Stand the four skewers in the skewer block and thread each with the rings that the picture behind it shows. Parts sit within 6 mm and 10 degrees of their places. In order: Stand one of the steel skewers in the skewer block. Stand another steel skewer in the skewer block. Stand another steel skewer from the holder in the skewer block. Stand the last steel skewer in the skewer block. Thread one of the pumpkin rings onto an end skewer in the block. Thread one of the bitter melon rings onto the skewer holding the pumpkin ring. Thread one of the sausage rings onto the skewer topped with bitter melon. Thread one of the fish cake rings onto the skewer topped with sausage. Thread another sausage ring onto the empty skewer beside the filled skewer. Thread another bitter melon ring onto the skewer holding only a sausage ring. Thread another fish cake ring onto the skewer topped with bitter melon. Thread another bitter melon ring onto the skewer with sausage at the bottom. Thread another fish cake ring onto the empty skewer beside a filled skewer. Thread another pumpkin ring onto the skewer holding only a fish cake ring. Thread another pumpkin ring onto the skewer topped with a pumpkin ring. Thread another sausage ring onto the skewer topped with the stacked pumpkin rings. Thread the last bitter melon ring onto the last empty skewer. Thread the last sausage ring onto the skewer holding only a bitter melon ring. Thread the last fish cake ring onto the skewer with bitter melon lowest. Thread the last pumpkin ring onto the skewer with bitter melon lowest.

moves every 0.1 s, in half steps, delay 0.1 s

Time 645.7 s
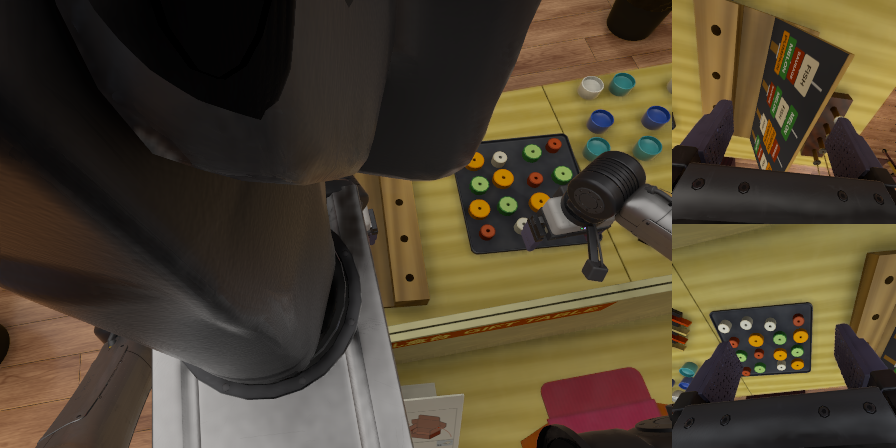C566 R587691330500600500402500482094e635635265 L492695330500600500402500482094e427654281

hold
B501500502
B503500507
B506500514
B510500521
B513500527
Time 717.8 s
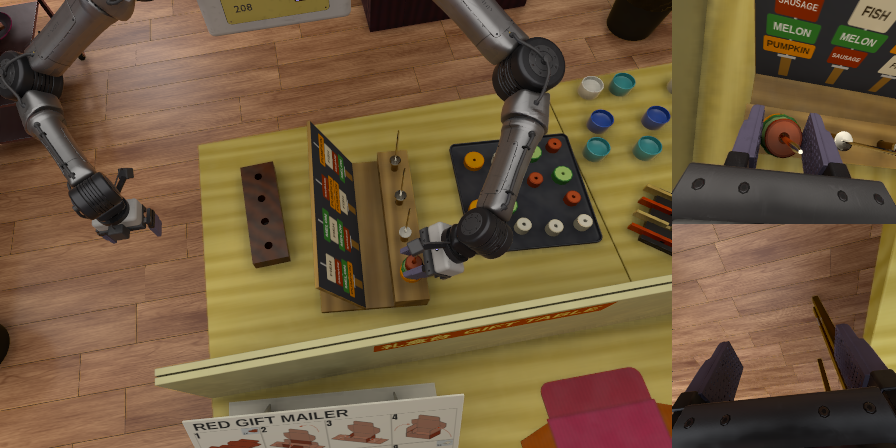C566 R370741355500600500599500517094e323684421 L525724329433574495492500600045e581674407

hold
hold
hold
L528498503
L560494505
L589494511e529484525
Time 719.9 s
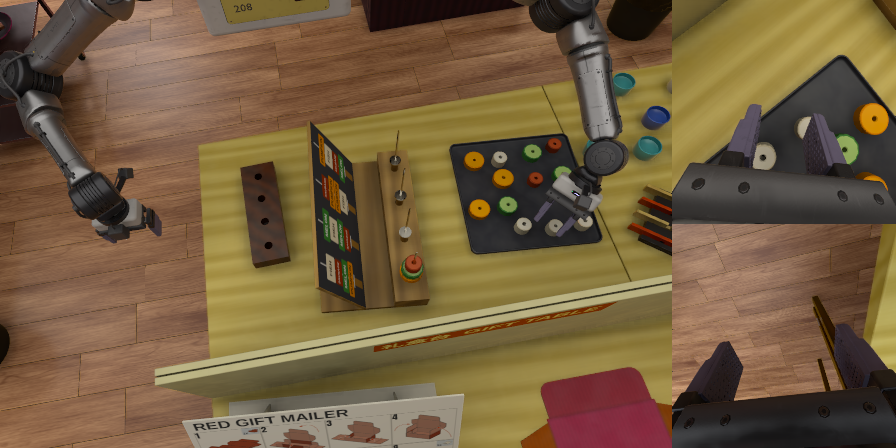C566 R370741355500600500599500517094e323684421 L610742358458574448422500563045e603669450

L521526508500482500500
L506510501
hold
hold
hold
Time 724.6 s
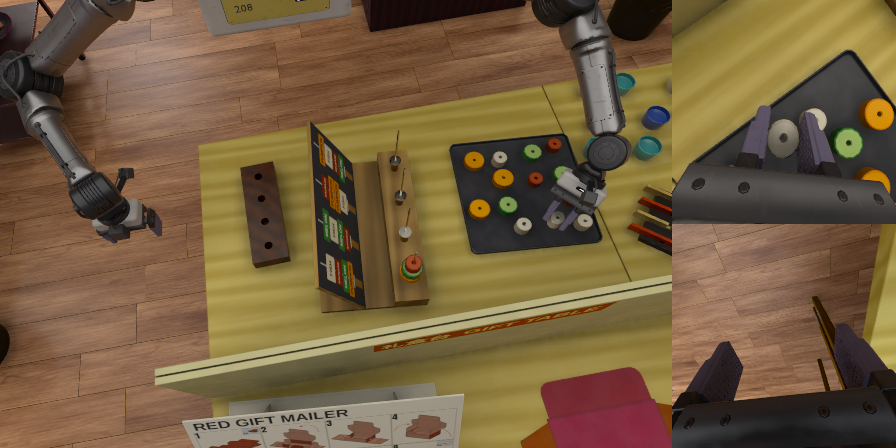C566 R370741355500600500599500517094e323684421 L604736357456575450426501567029e604665450

L404446466499522502500
L406448467499522502500
L407448465500522500500
L405446464500522500500
L406446467500522500500e492492458
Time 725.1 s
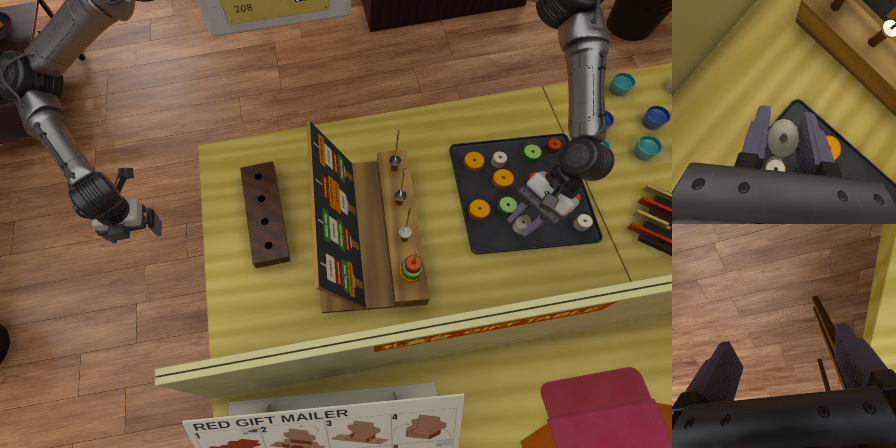C566 R370741355500600500599500517094e323684421 L578721347447575460441501581029e604663444

L407448468499522502500e490492454
L407448468499522502500
L406446467502520501500
L405446464500520500500
L405448464500520500500
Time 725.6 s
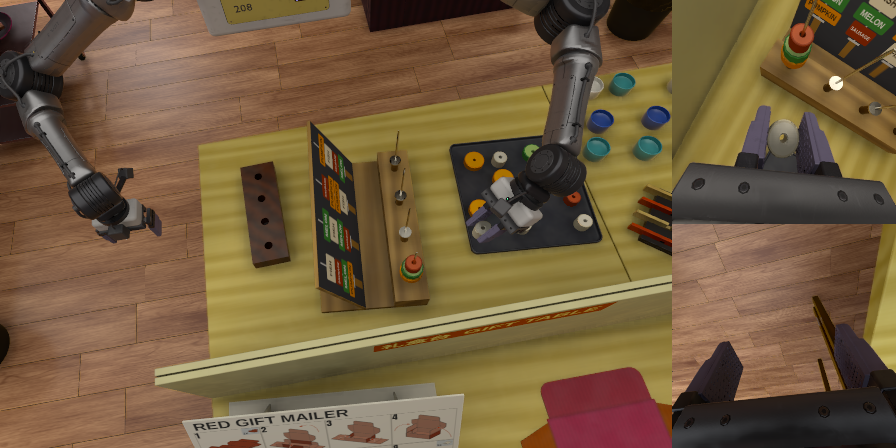C566 R370741355500600500599500517094e323684421 L553707338440575472458500591029e600662430

L404452466500520500500
L406458467500520500500
L409472469499522502500
L421488472499520502500e460500439
L449508481500512500500
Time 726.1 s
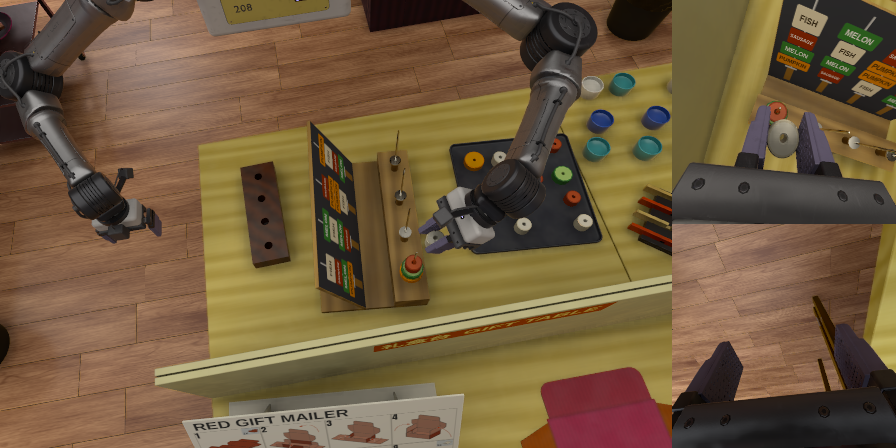C566 R370740355500600500599500517094e323684421 L528698329435574484476500597029e590662412

L475522492
L494520499500502500500
L500508500
hold
L500500500
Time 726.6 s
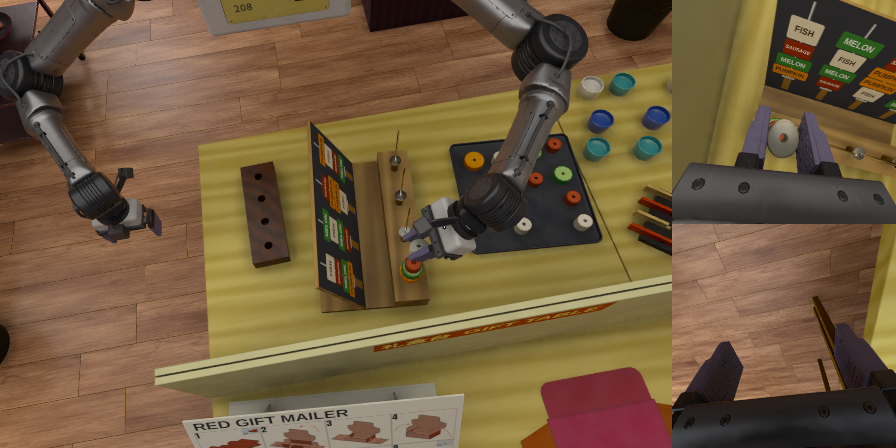C566 R370741355500600500599500517094e323684421 L525701328435574486479500598029e587664410

hold
L500506500
L500512500
L500516500
L500520500
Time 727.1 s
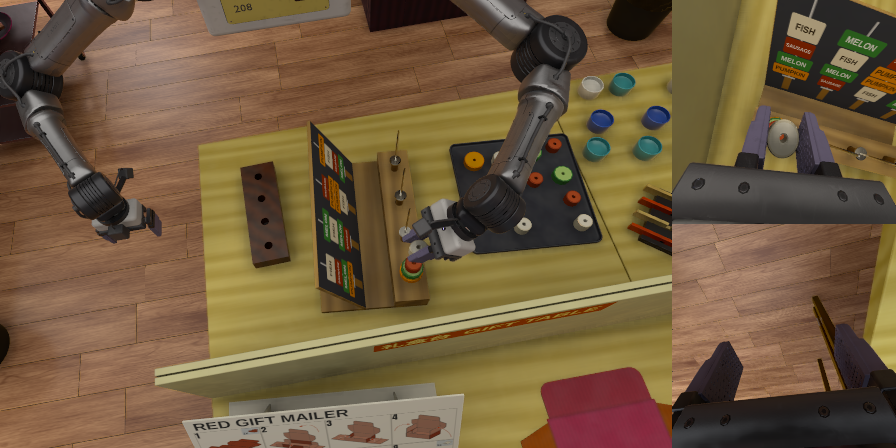C566 R370741355500600500599500517094e323684421 L525703328435574486479500598029e587665410

L500534500
L500548500
L499560502
L498562503
L499550502
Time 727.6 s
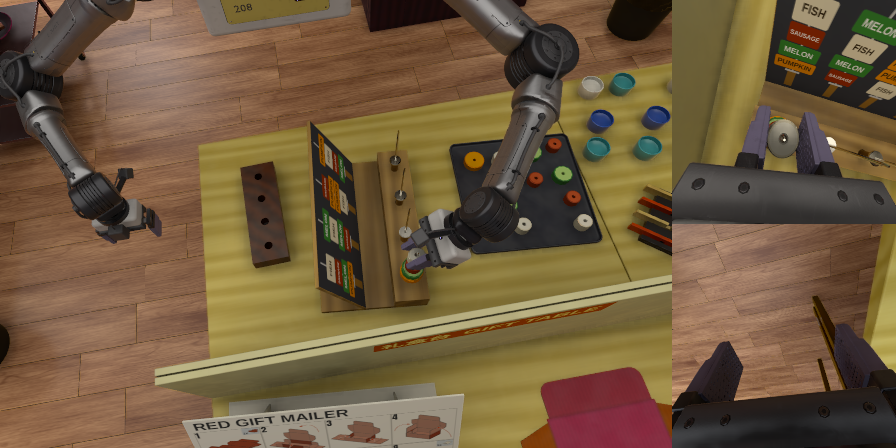C566 R370741355500600500599500517094e323684421 L525715328435574485479500598029e585670410

L501534503501500498516
L501518503
hold
hold
hold
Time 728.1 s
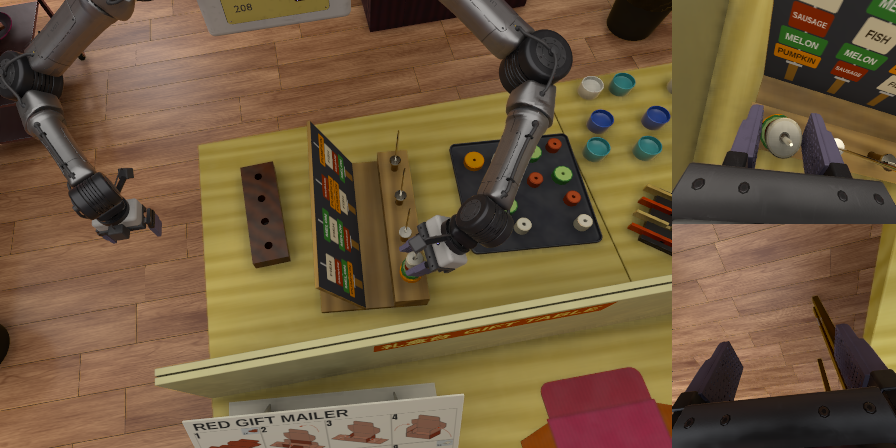C566 R370741355500600500599500517094e323684421 L525719328435575486479500598045e584672410

hold
hold
hold
L525498505
L556494512
L585494521
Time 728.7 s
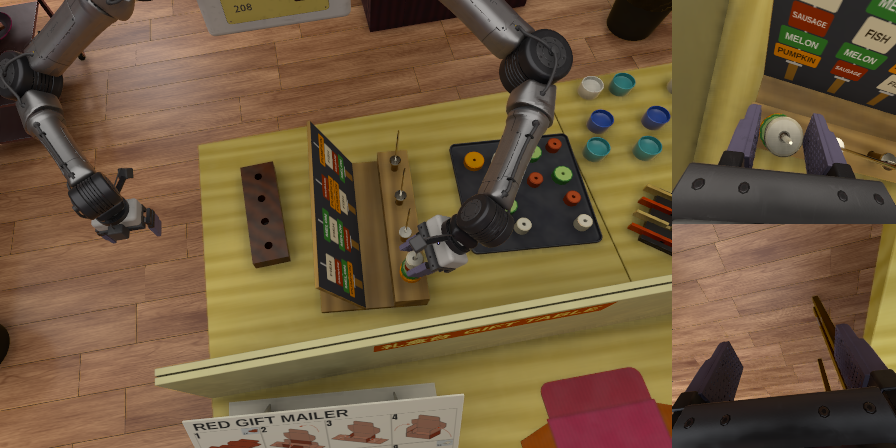C566 R370740355500600500599500517094e323684421 L528719329435575486479500598045e586671413

L597498528499498502500e539484544
L599508536499490502500
L598516543500480500500
L596522550502476501500
L593526551500476500500
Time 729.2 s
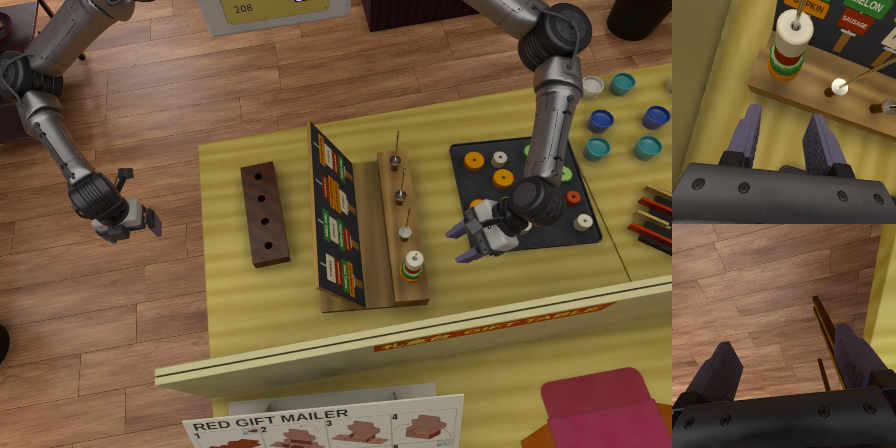C566 R370740355500600500599500517094e323684421 L554720338436574479469500595045e597668429

L593528551500476500500
L593526551500476500500
L593528551500476500500
L593528551500476500500
L594528554500476500500e517478550
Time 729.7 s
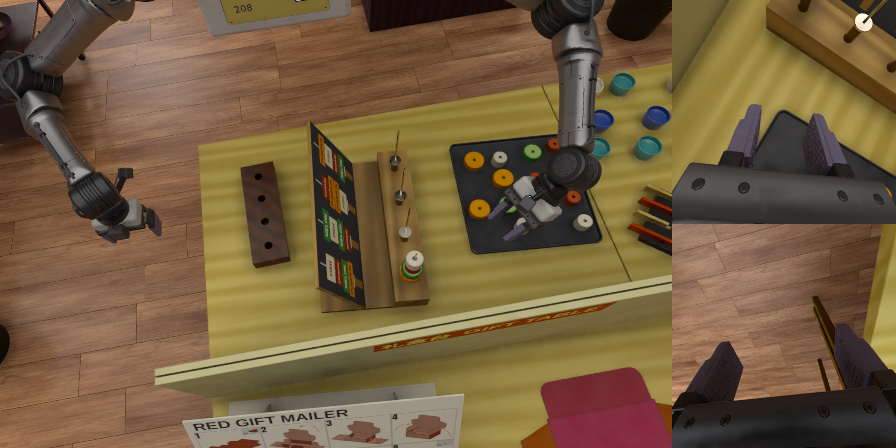C566 R370741355500600500599500517094e323684421 L580728352443574465448500586045e604665447

L595526552500476500500
L595526552501476498500
L592528553501476498500
L593528551500476500500
L593528551500478500500
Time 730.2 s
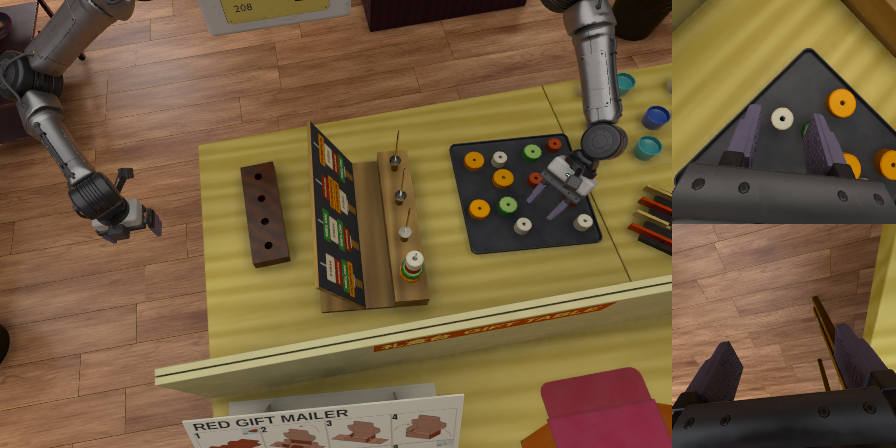C566 R370741355500600500599500517094e323684421 L605735367452574453431500572045e606661458

L593530551500478500500
L587534550500478500500
L566538537500480500500
L540538522500482500500
L518526509501488498500
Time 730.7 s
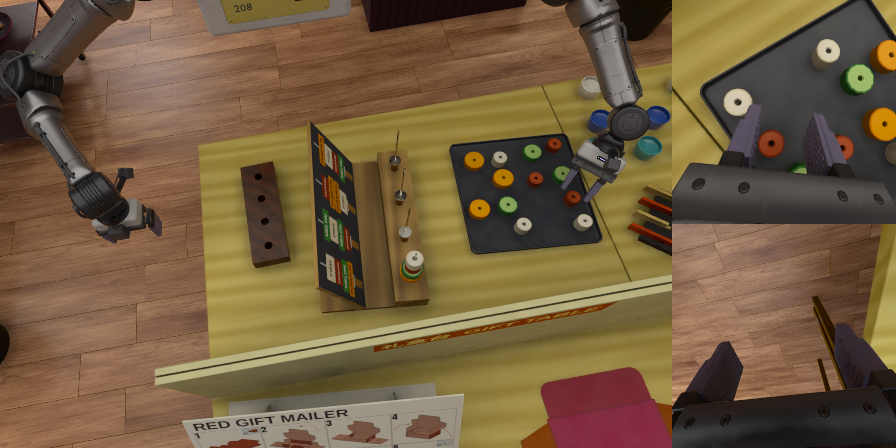C566 R370741355500600500599500517094e323684421 L627744379462574445418500557045e605665461

hold
hold
L500500500500500500500
hold
L500504500
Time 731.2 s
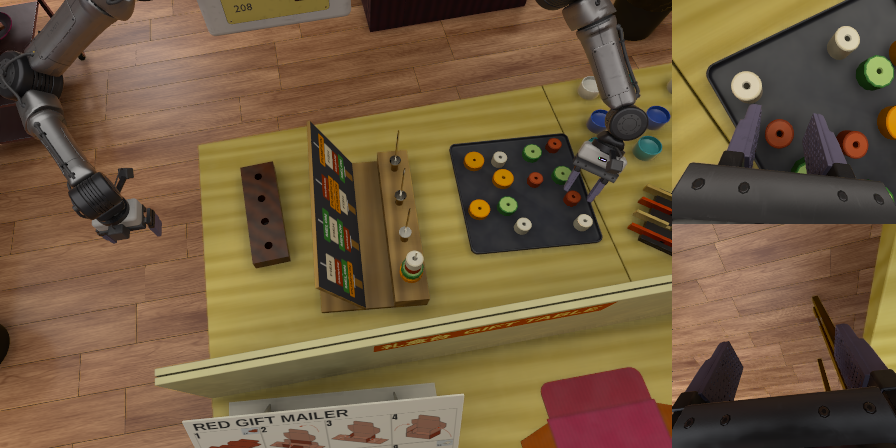C566 R370741355500600500599500517094e323684421 L628746380464574444416500554045e605666461

L500516500
L498532499500500500495
L497540498
L497536498
L498522499
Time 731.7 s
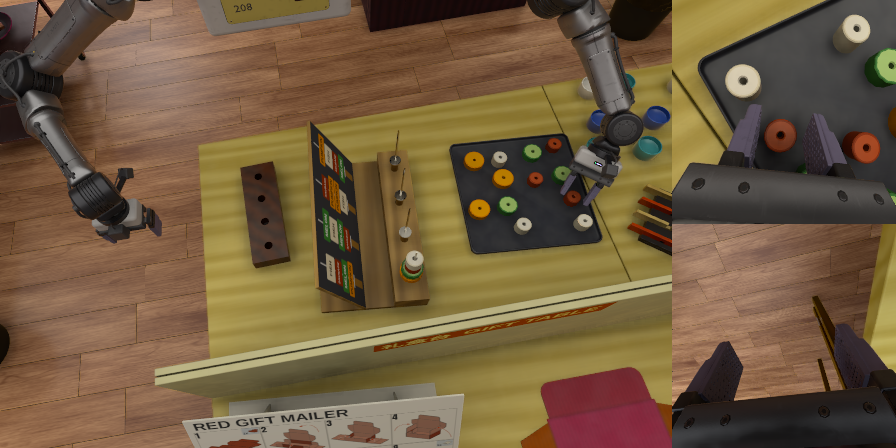C566 R370741355500600500599500517094e323684421 L628753379464574444416500554044e603672458

hold
hold
L502498501500500500489
hold
hold
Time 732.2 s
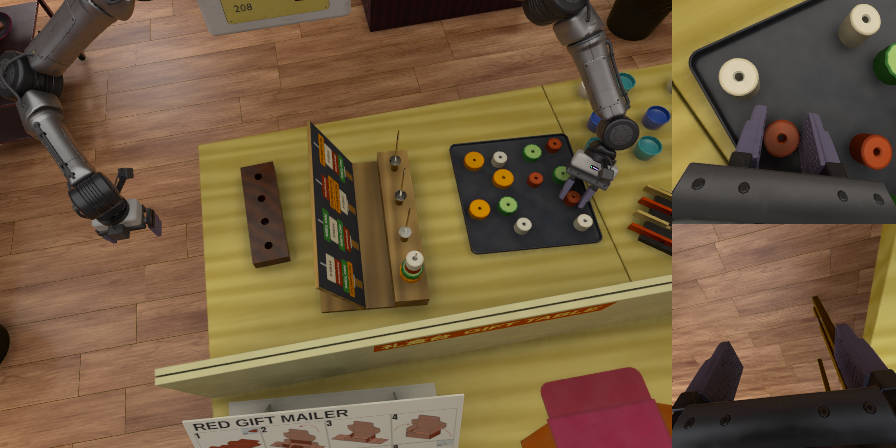C566 R370741355500600500599500517094e323684421 L628755379464574444416500554033e602673457

hold
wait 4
L500472500500506500500
L494442499500510500500
L476422493500516500500
L447418487500520500500
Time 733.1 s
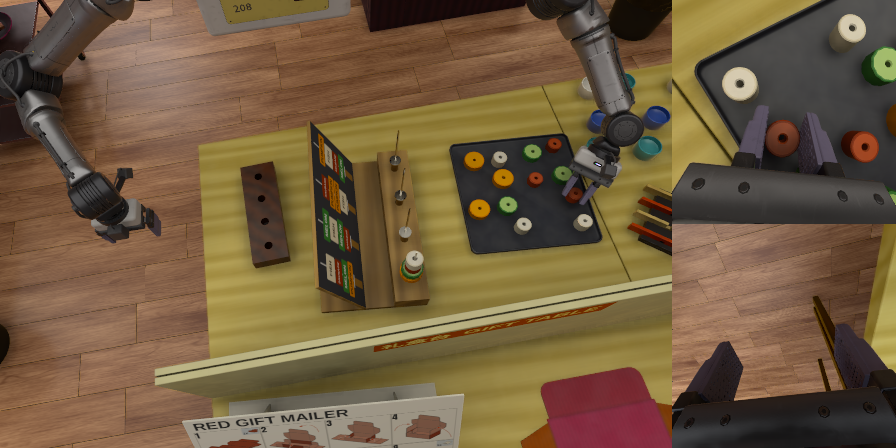C566 R370741355500600500599500517094e323684421 L627746379462575446419500558032e605665461

L421430480500522500500
L405446476499520502500
L400454473501520503500
L398454472501520503500
L400452473500520500500
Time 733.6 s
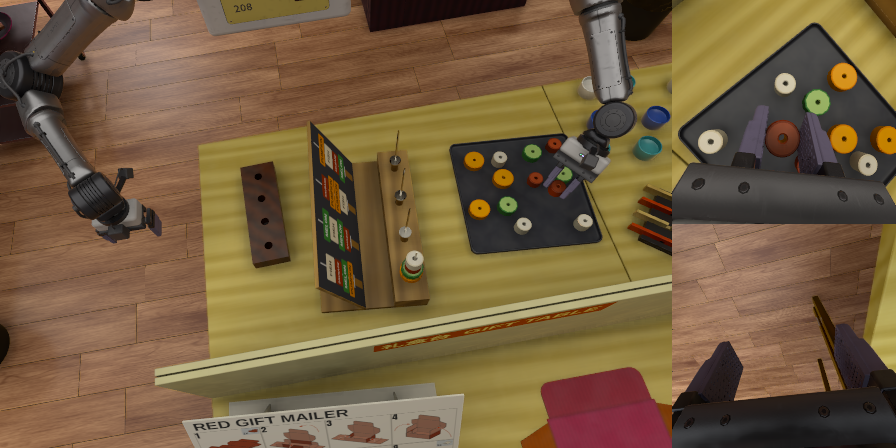C566 R370741355500600500599500517094e323684421 L604730373452575454431500573032e608656464

L399454474500520500500
L399454474499520502500
L399454474499520502500
L402454474500520500500
L400454473500520500500
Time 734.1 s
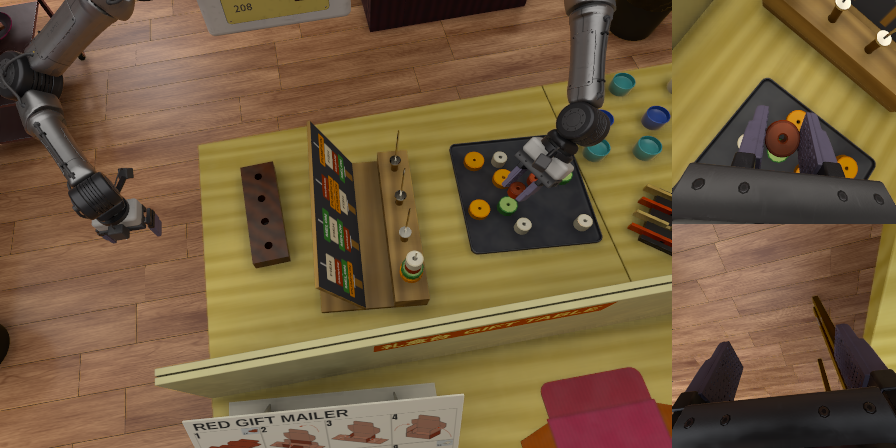C566 R370741355500600500599500517094e323684421 L576717366444574464446500584032e608656459

L400452473500520500500
L400452473499520502500
L402454474499518502500e489514444
L402454474502518501500
L399456474502518501500
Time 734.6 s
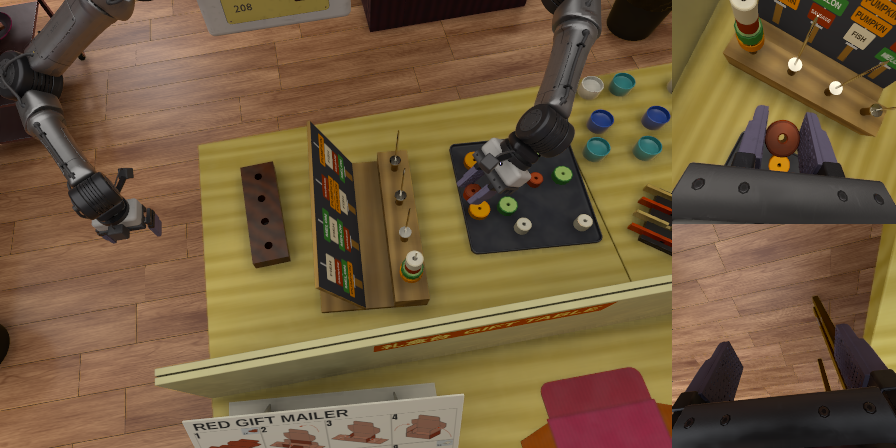C566 R370741355500600500599500517094e323684421 L549705359438574474462500592032e605661445

L397464473500518500500
L405476476500518500500
L417488478499518502500
L445508486499512502500
L474524493
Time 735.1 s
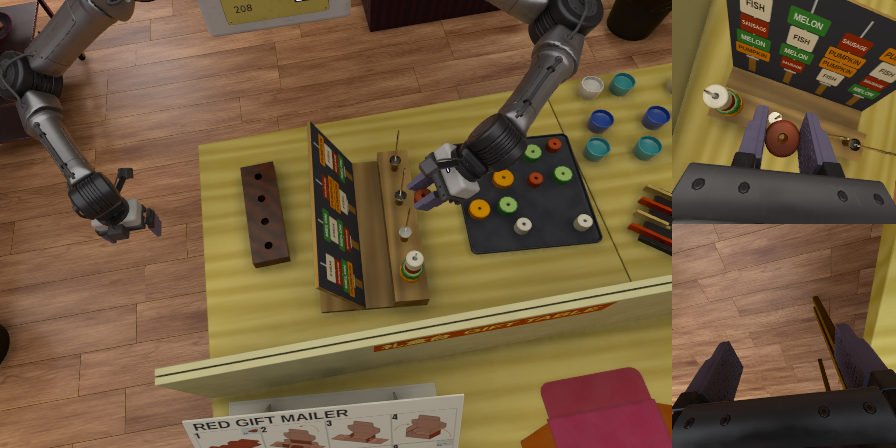C566 R370740355500600500599500517094e323684421 L525698352435574485478500597032e597667428

L492520498
hold
hold
L502500501
hold
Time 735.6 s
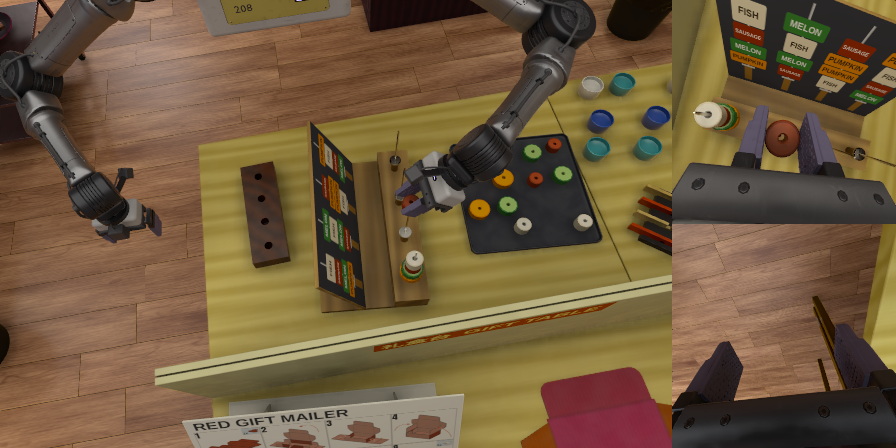C566 R370741355500600500599500517094e323684421 L523701352435574485478500598032e597668428

L500506500
L500510500
L500516500
L500520500
L500532500
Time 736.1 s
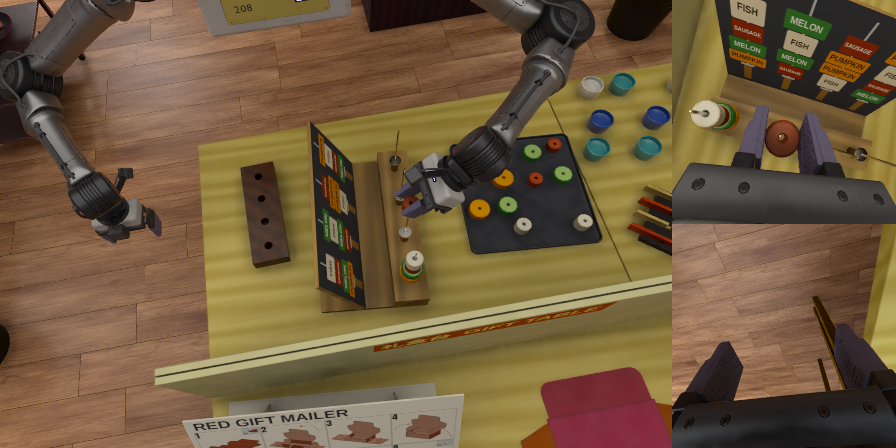C566 R370741355500600500599500517094e323684421 L523704352435574485478500598032e596670428

L500544500
L499564502
L498578503
L500586504
L501582503501500498500e487524499
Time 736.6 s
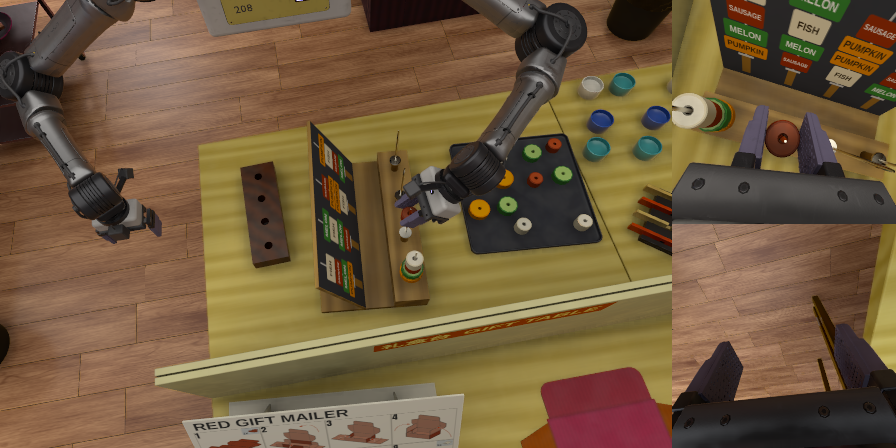C566 R370741355500600500599500517094e323684421 L523717351434574485478500598032e594676429

L499572502
L499560502
L498546503
L500532504501500498513
L501518503
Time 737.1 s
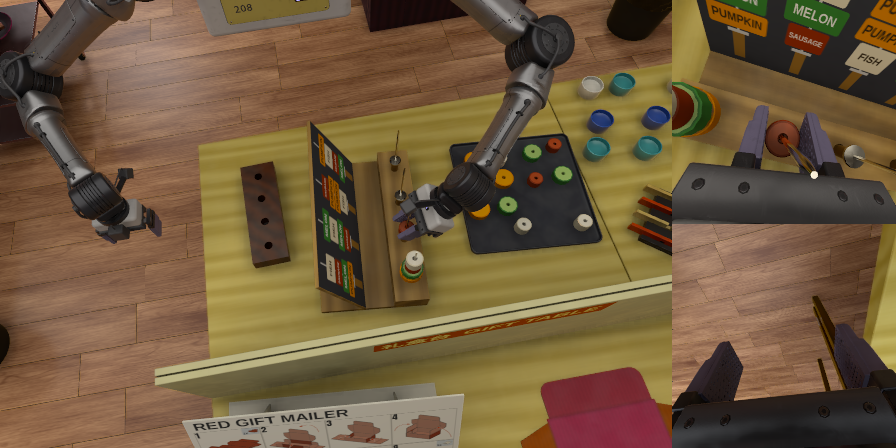C566 R370741355500600500599500517094e323684421 L523732352435574485478500598032e591681429

hold
L499504502
hold
hold
hold
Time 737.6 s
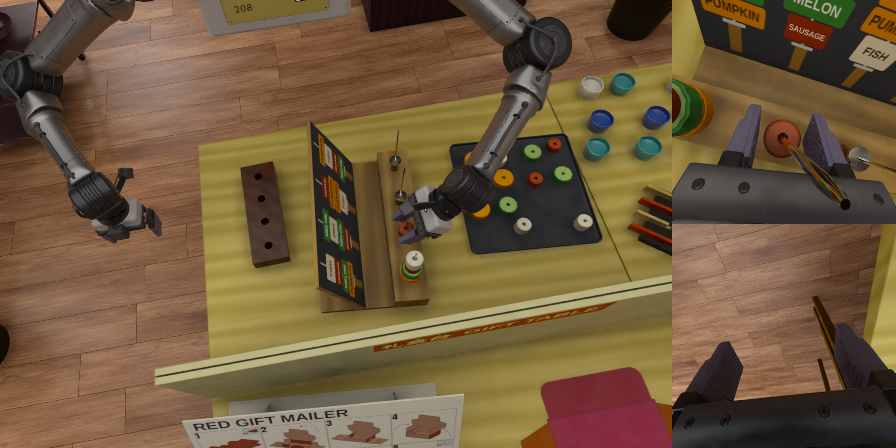C566 R370741355500600500599500517094e323684421 L523734352435575486478500598045e591681429

hold
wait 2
L523496504
L552494510
L579494520
L592494525
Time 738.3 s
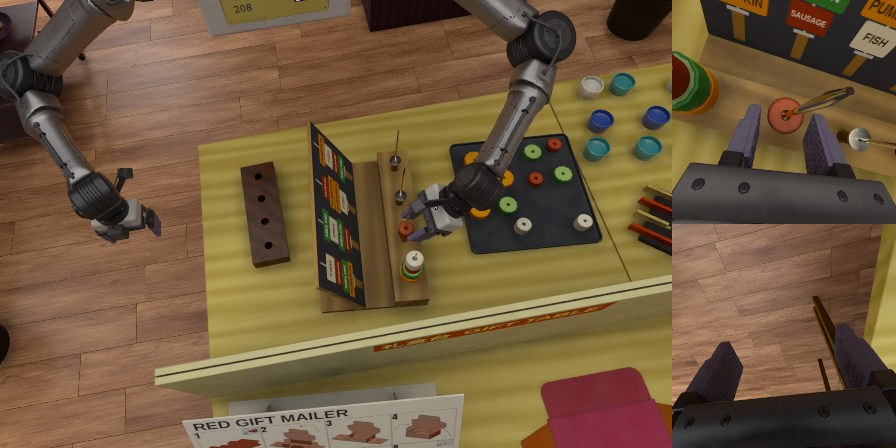C566 R370741355500600500599500517094e323684421 L533732354435575486478500598045e594678433

L597498533500494500500
L597504537499488502509
L594510542500486500500
L593512544500484500500
L593510544500484500500
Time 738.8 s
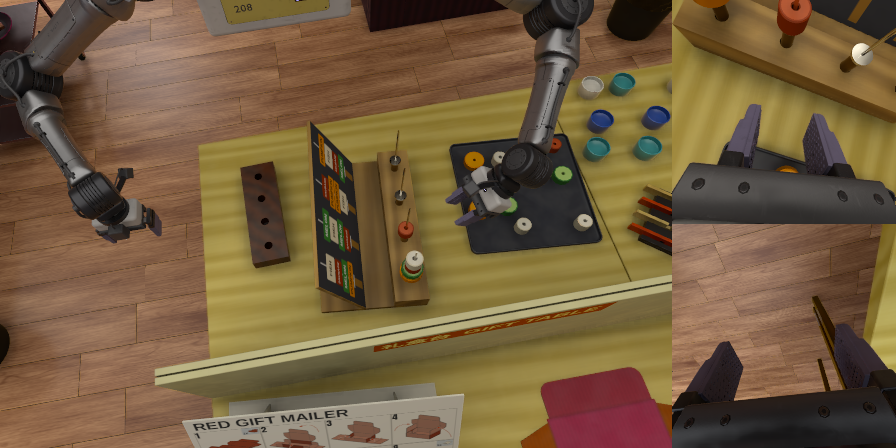C566 R370741355500600500599500517094e323684421 L558734364437574479469500595052e602671449

L594512545500484500500
L594512545500484500500
L592512546500484500500
L592512546500484500500
L593512544500484500500e509468531
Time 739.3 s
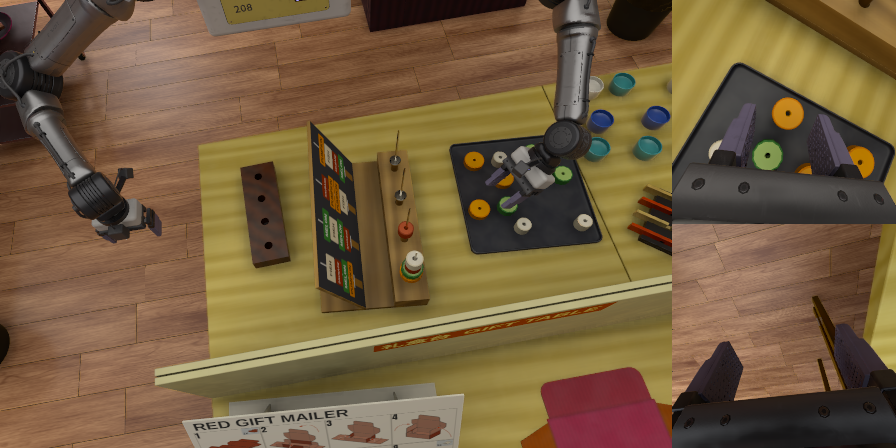C566 R370741355500600500599500517094e323684421 L584737377440574469455500589054e606663462

L593512544500484500500
L593510544500484500500
L592512546501484498500
L593512547501484498500
L592516546500484500500
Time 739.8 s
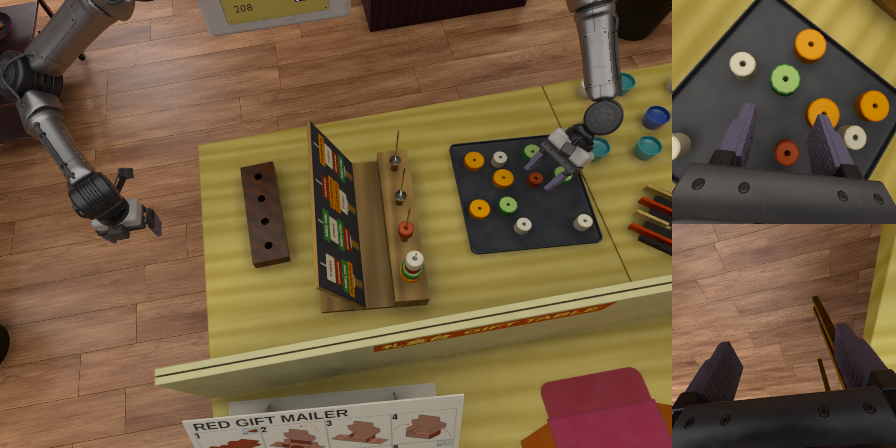C566 R370741355500600500599500517094e323684421 L609740389446574461442500581054e608657468

L587520541500486500500
L565528532500486500500
L540532519500488500500
L518522509500492500500
hold
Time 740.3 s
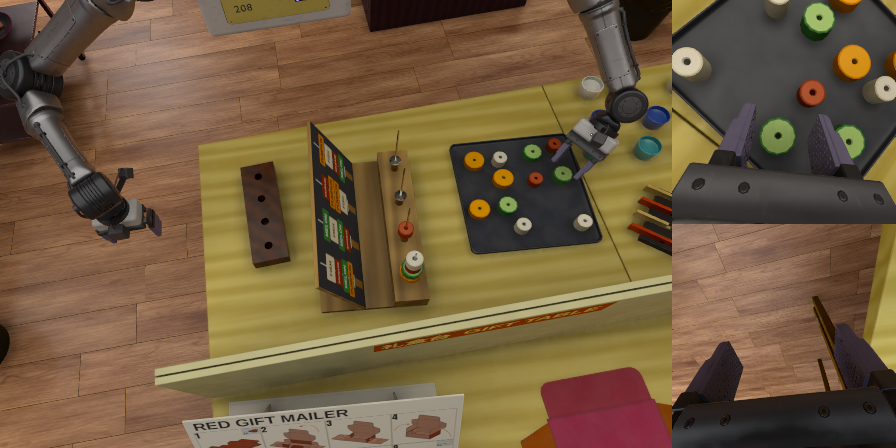C566 R370741355500600500599500517094e323684421 L624746396450574455433500574054e606662468

hold
L500500500
L500504500
L498518499
L498532499500500500496
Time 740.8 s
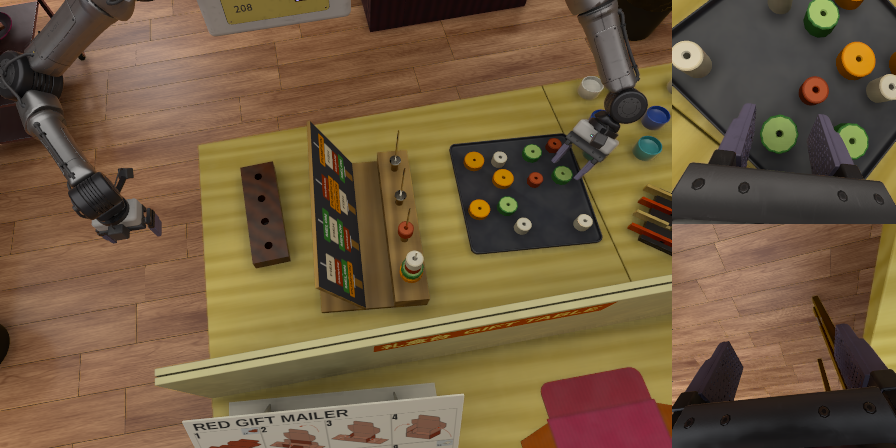C566 R370741355500600500599500517094e323684421 L625748396451574455433500574054e606663467

L498538499
L498536499
L500522500
hold
L503500499
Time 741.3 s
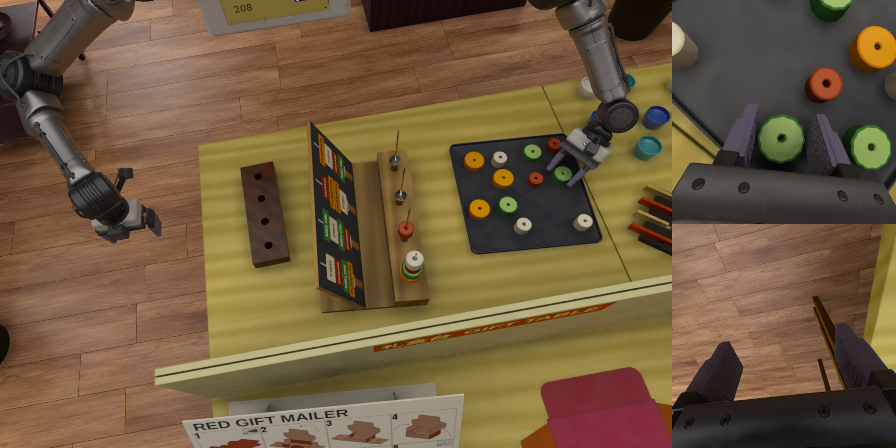C566 R370741355500600500599500517094e323684421 L624755396450574455433500574050e604670465

L501500498501500498487
hold
hold
hold
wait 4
L500474500500504500500
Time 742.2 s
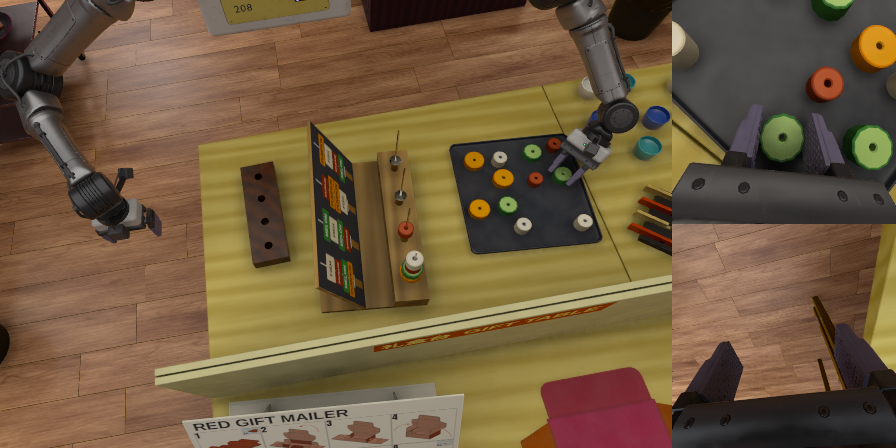C566 R370741355500600500599500517094e323684421 L624755396451575455433500574042e604670465

L496446500500506500500
L481426493500510500500
L461420484499512502500
L435432473501514503500
L417448464502514501500
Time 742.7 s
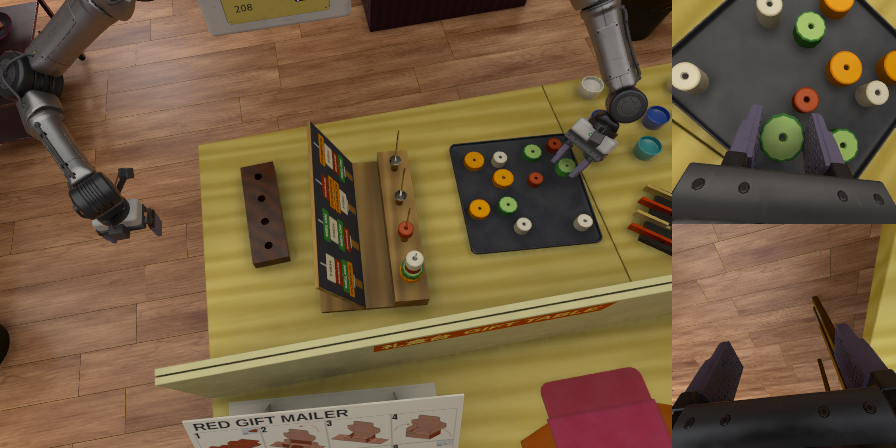C566 R370741355500600500599500517094e323684421 L618738394448575459438501579042e608655469

L409456462500512500500
L412456461499512502500
L413458462499512502500
L412458461499512502500
L410456460500512500500
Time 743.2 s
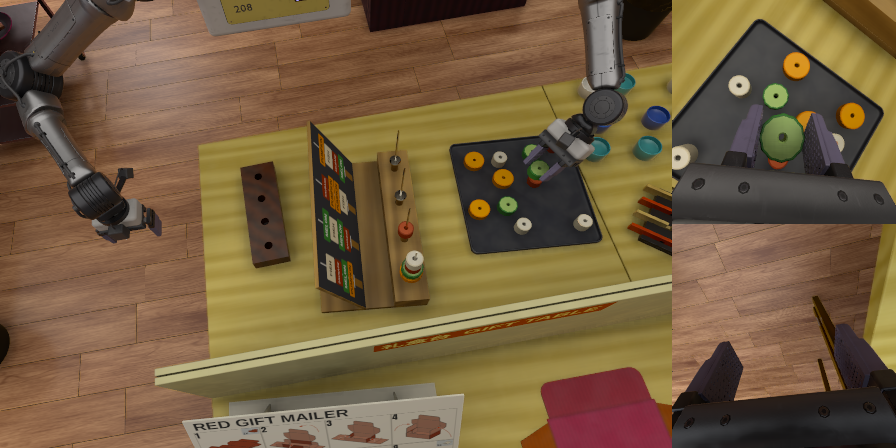C566 R370741355500600500599500517094e323684421 L594727383443575465448500586042e609651469

L410456460500512500500e500506481
L412456461500512500500e499508474
L412456461499512502500e497518470
L412458461499512502500
L412460461500512500500
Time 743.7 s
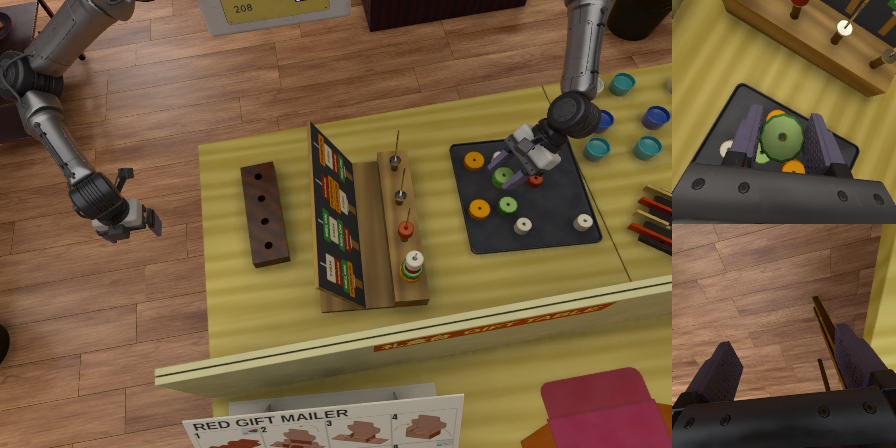C566 R370741355500600500599500517094e323684421 L570715373439574472458500591042e608656462

L412458461500512500500
L412456461500512500500
L412456461500512500500
L410458460499510502500
L408462459499510502500
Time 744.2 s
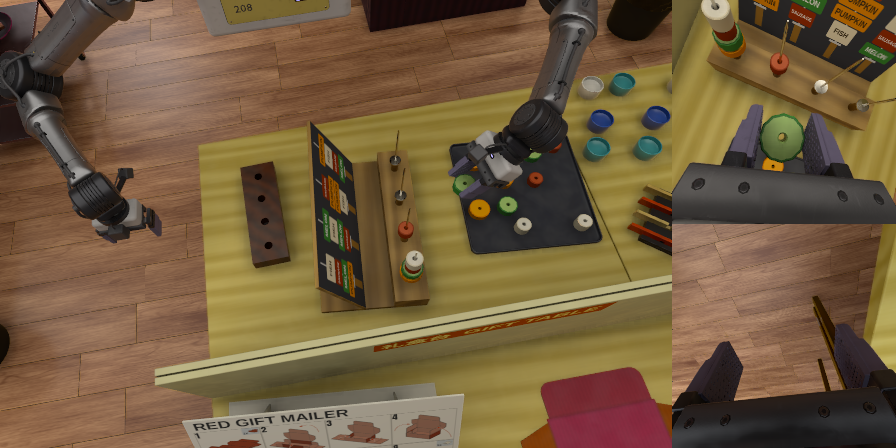C566 R370741355500600500599500517094e323684421 L546703362437575479469500595042e604664446

L410468460500512500500
L417480464500512500500
L431494470500510500500
L455512482500506500500
L479524492
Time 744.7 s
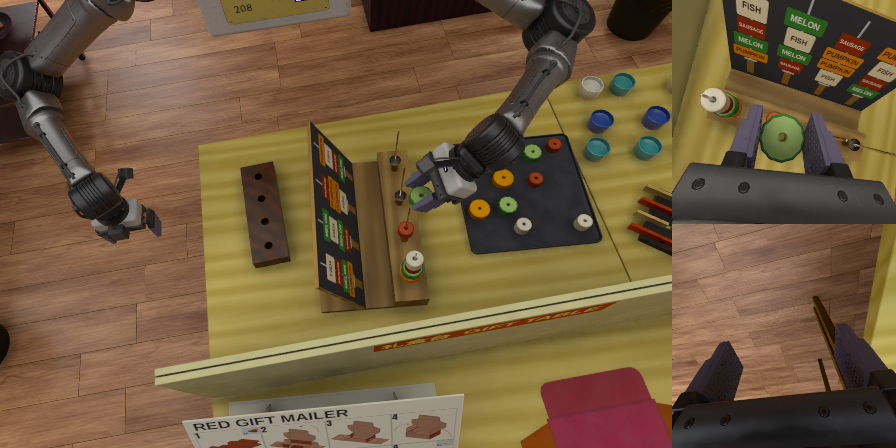C566 R370741355500600500599500517094e323684421 L524698352435575485478500598042e596671429

L494520499
hold
hold
hold
L501504498e501494498
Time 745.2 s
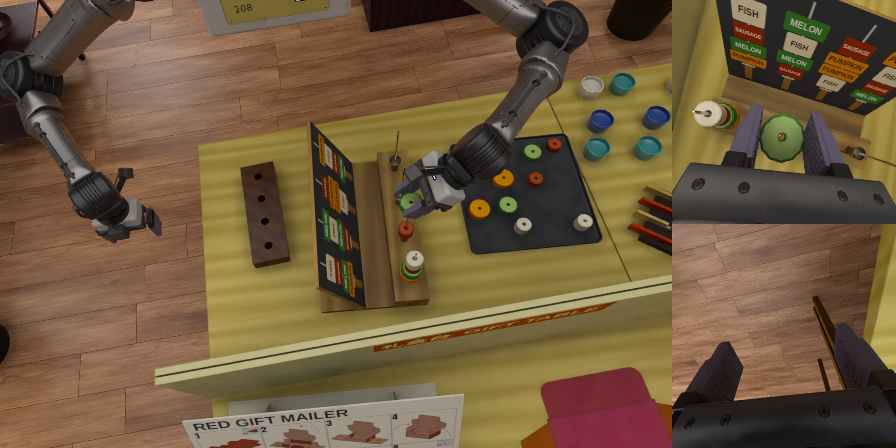C566 R370741355500600500599500517094e323684421 L523701352435575485478500598042e595673428

L501510498
L501514498
L500522500
L500536500
L500552500
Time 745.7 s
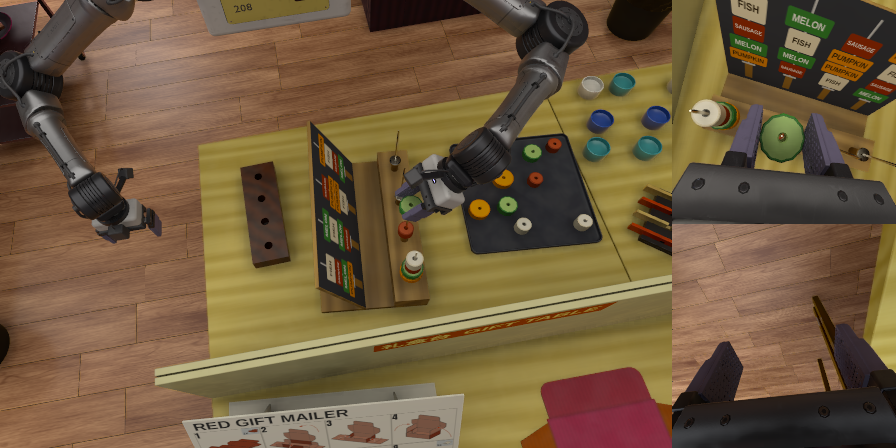C566 R370741355500600500599500517094e323684421 L523705351435574485478501598042e595674429

L499574502
L498586503
L498582503
L501570503
L501552503
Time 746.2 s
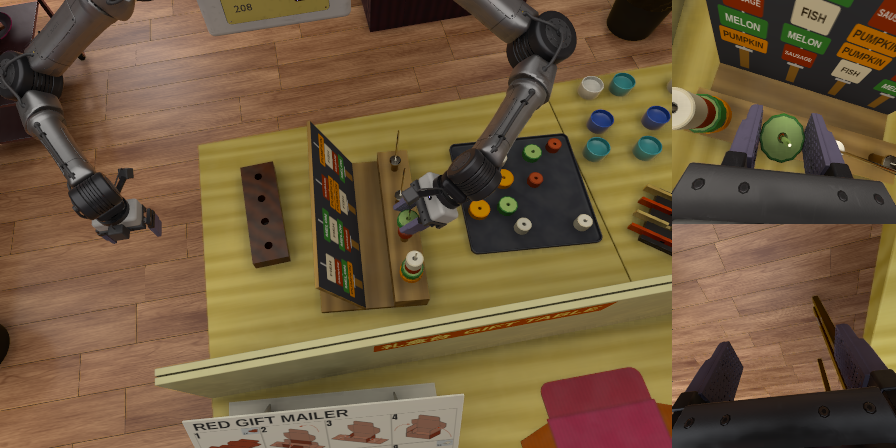C566 R370741355500600500599500517094e323684421 L523722351435574485478501598042e591681430

L501534503501500498514
L499520502
hold
hold
hold
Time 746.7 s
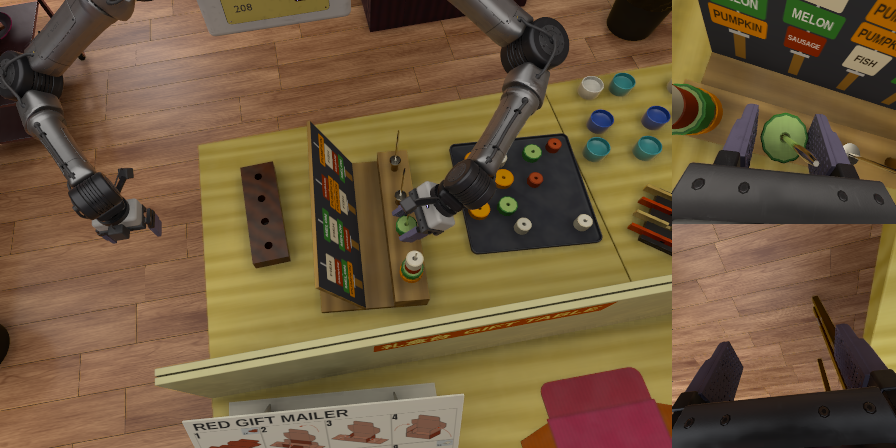C566 R370741355500600500599500517094e323684421 L523729352435575485478500598056e590683430

hold
hold
hold
L528496508
L558494512
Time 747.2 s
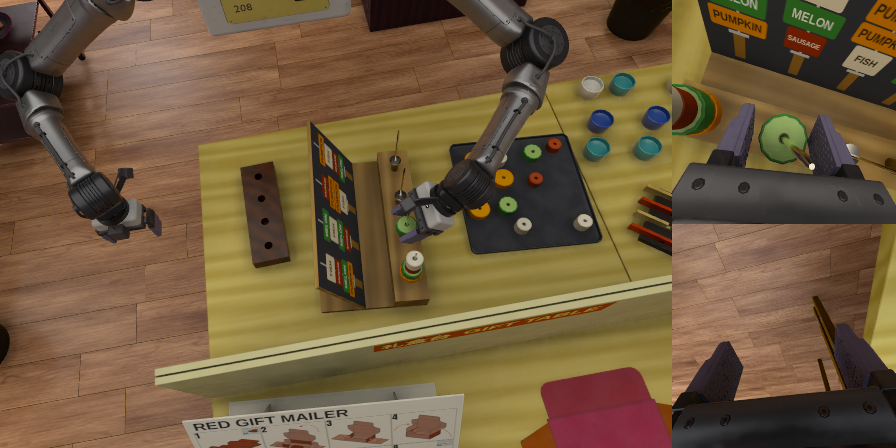C566 R370740355500600500599500517094e323684421 L523728352435575485478500598056e591682431

L587494518
L603496520500498500486
L609504516500488500500
L609510512500478500500e528472547
L610516510500474500500e524472542
